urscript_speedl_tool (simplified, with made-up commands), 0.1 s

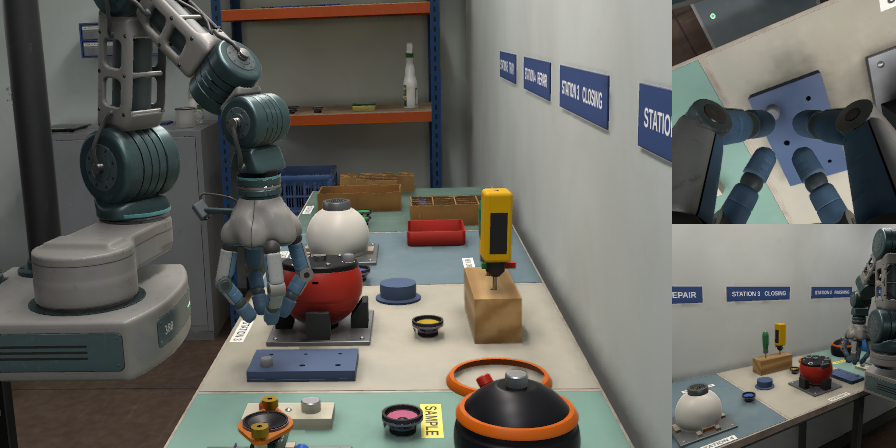R -112 371 1238, 0 100 1, 94 0 34, 28, tips 0 -24 157, 23 0 157, 0 24 157, -24 0 157. Base. Camera 467, -1 20 98, 100 4 0

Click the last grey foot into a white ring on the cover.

speedl(in_tool([-0.028, -0.020, 0.117, 0.00, 0.00, 0.00]), a=5)
rq_move(210)
set_thumb([0.000, 0.000, 0.000])
set_index([0.000, 0.000, 0.000])
set_middle([0.000, 0.000, 0.000])
set_ring([0.000, 0.000, 0.000])
set_base([0.000, 0.000, 0.00])
